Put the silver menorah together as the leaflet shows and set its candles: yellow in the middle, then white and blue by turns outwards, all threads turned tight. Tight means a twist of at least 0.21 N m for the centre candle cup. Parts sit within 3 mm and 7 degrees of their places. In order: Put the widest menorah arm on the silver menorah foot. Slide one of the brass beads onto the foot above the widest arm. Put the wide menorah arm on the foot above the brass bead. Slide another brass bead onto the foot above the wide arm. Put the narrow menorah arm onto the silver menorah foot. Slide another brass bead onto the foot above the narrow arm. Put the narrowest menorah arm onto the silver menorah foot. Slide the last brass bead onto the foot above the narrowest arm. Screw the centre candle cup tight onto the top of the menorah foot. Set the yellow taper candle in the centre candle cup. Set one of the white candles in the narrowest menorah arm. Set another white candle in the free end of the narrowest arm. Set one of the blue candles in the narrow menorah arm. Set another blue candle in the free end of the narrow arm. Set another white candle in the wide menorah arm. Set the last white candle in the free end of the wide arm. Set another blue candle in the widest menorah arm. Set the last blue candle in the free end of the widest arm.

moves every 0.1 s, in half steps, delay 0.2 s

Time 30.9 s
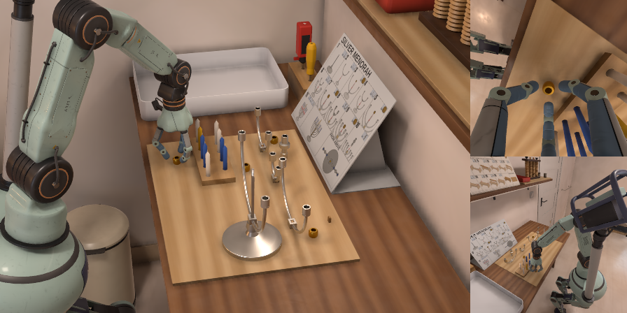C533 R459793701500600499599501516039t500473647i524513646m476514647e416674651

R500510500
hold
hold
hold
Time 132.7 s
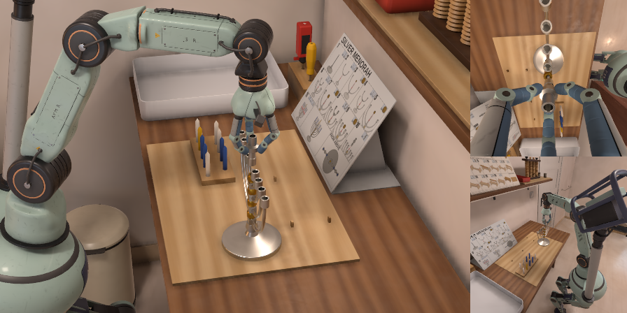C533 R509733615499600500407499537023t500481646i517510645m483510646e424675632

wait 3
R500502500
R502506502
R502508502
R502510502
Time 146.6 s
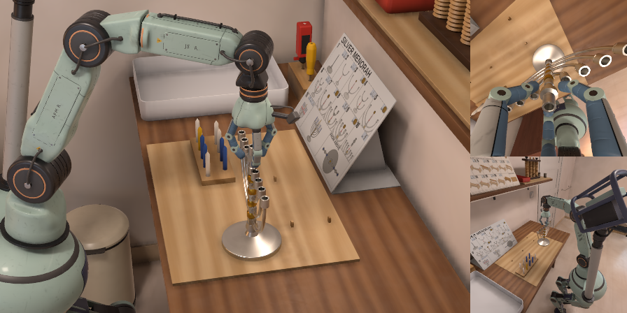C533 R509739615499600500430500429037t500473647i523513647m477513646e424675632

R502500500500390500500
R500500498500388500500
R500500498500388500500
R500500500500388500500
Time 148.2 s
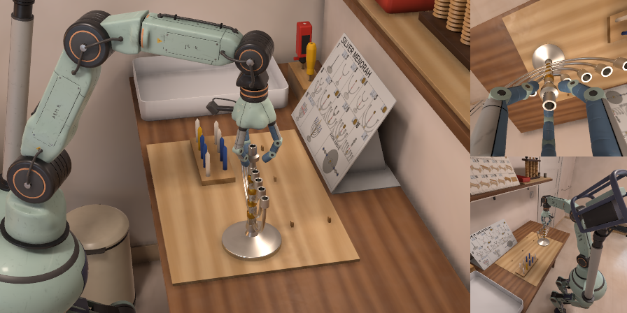C533 R509739615499600500553500585038t500473647i523513647m477514646e424676632

R500498500500388498500
R500498502500388498500
R498500502500390500500t500505500i495497500m504498501
R498500500500388500500
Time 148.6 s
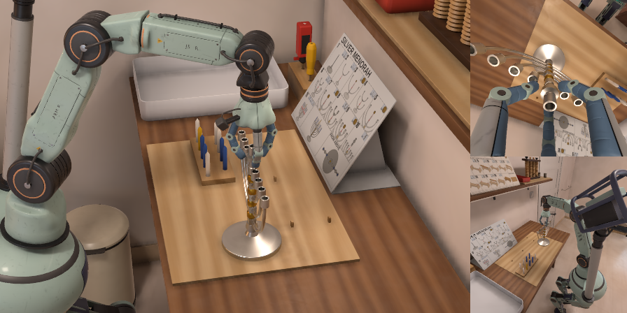C533 R509739615499600500473499596038t500473647i523513647m477514646e424676632

R500500500500396500500t500505500i495497500m504497500
R500500500500434500500t500505500i499499500m505497500
R500500500500476500500t500505500m505497500
Rt500502499i497498498m502499499
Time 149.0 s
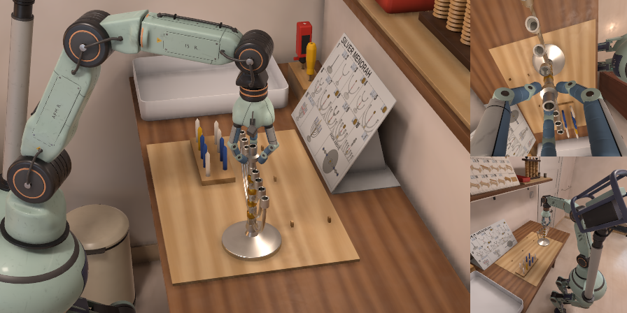C533 R509738615499600500411499547029t500478647i519511647m480512647e424675632

Rt500511494i484491492m514492492
R500502500500508500500t500518490i475486485m523487485
R500500500500548500500t500519490i475486485m524486485
R500498500500590500500i475486485m524486485
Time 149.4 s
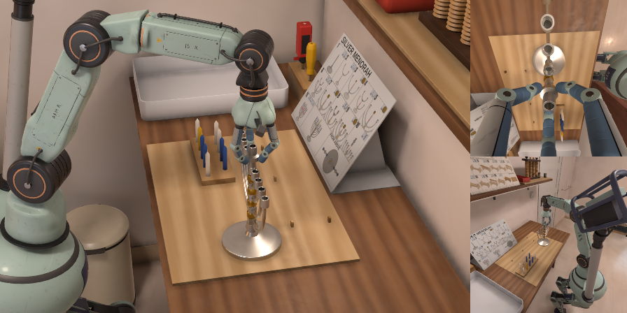C533 R509739615499600500407499537026t500480647i518511647m482510647e424675632

R500498500500608500500t500519490i474486484
R502500500500612500500t500522488i471484481m527484481
R502500500500612500500t500524487i469483479m530482479
R502498500500614500500t500525486i467482477m531482477
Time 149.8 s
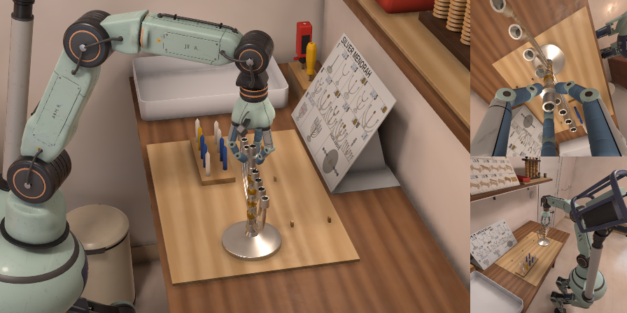C533 R509739615499600500440499580024t500481646i518510646m483510646e424675632

R502498500500612500500
R502498500500612500500i467483477
R502498500500614500500m530481478
R502498500500612500500
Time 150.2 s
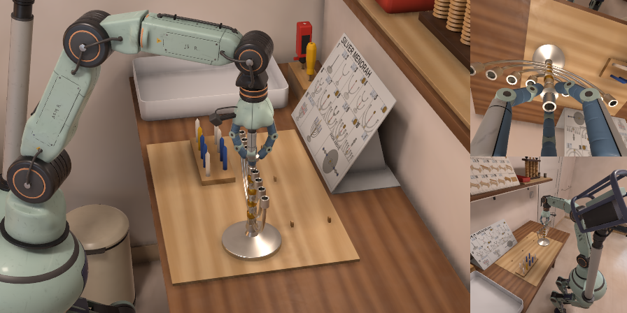C533 R509739615499600500519500598023t500481646i518509646m483511646e424675632

R502498500500612500500
R502498498500612500500
R502498498500612500500
R502500498500612500500
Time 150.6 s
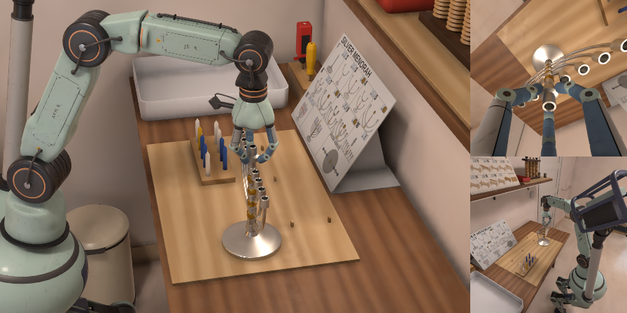C533 R509739615499600500586500551023t500481646i518509646m483510646e424675632

R502500498498612500500
R500498498498612500500
R500498498500612500500
R500500498500612500500
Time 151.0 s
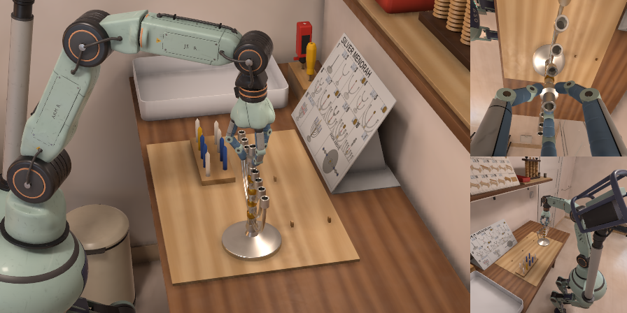C533 R509739615499600500596501471023t500481646i518509646m483510646e424675632

R500500498500612500500i466485477
R500498498500612500500
R500498498500614500500
R500500498498612500500
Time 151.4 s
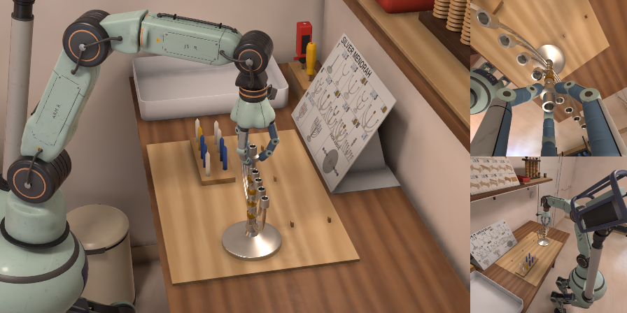C533 R509739615499600500543501410023t500481646i518510646m483510646e424675632

R500500498498612500500
R500500498500612500500
R500500498500612500500
R500500500500610500500
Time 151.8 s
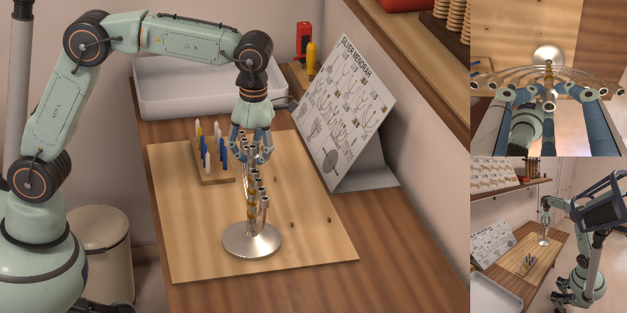C533 R509739615499600500461500408023t500481646i517510646m483510646e424675633

R500500500500614500500
R500500500500604500500
R500500500500566500500
R498500500500524500500
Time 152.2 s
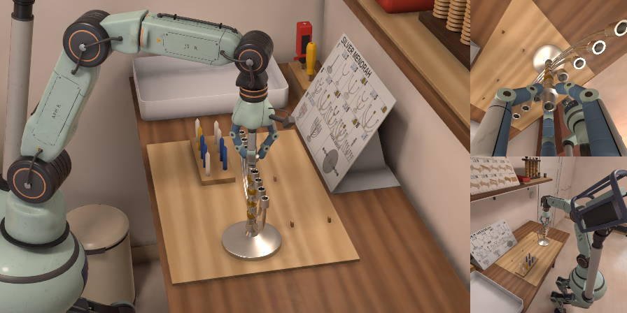C533 R509739615499600500409500458023t500481646i517510646m483510646e424675632

hold
hold
Rt500519490i474487485m524485484
Rt500507497i491495496m509495496
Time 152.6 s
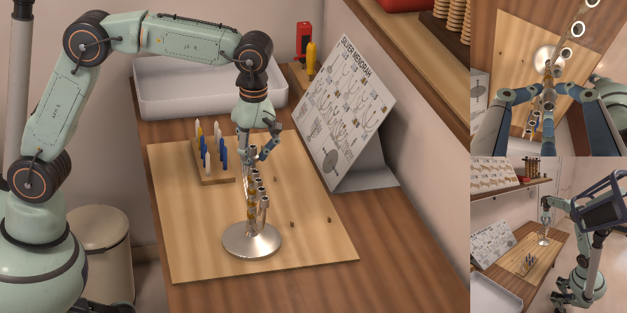C533 R509739615500600500400500496024t500481646i517510646m482510646e424675632

Rt500499500i501500500m499500500
Rt500497500i502502500m498502500
Rt500496500i504503500m496503500
R500500500t500495500i504503500m496503500
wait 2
R500500500500492500500
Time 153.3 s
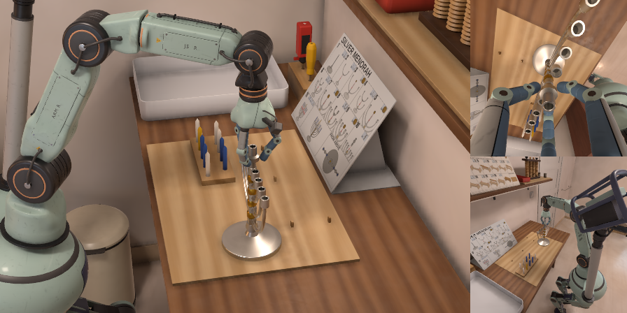C533 R509739615499600500400499496034t500476646i521513647m478512646e424675633

R500500500500454500500
R500500502500412500500
R500500502500392500500
R500500500500390500500
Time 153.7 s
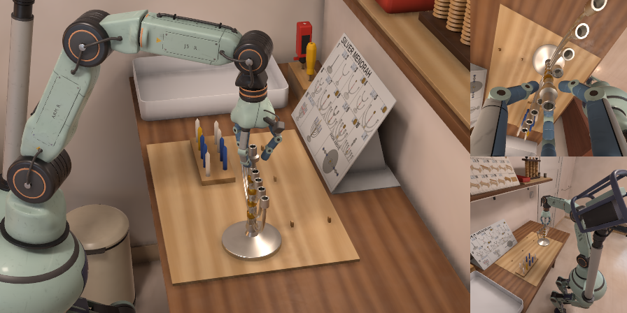C533 R509739615499600500402499482038t500473646i523514647m477513647e424675633

R500500500500388500500
R500500500500386500500
R500500500500388500500
R500500500500388500500
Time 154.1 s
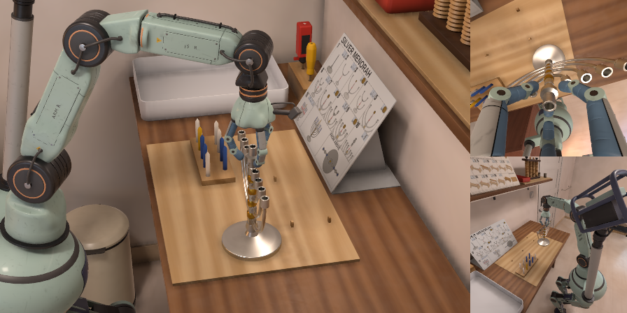C533 R509739615499600500446500416038t500473646i523514647m477513647e424675633

R500500500500388500500
R500498500500390500500
R500498500500390500500
R500500500500386500500
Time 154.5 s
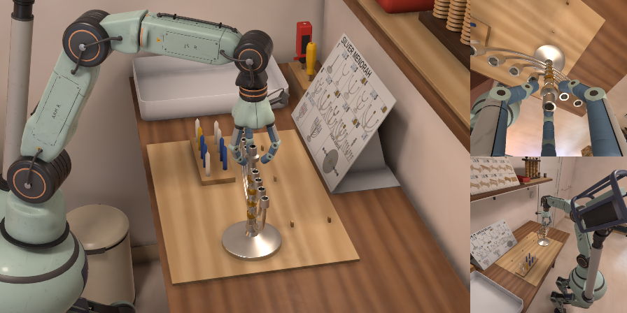C533 R509739615499600500527500404038t500473646i523514647m477513647e424675633

R498500498500388500500
R500500498500390500500
R500500500500388500500
R500500500500388500500
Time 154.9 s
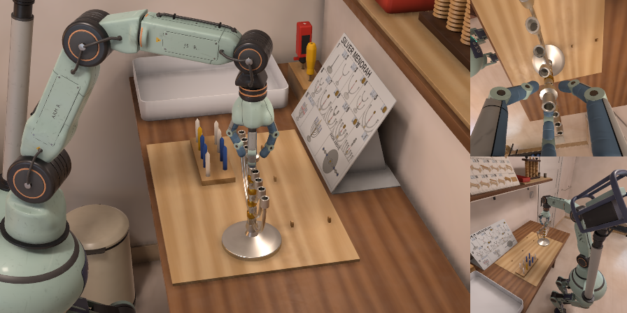C533 R509739615500600500589500455038t500473646i523514647m477513647e423675633

R500500500500386500500
R500500500500388500500
R500500500500388500500
R500500500498388500500
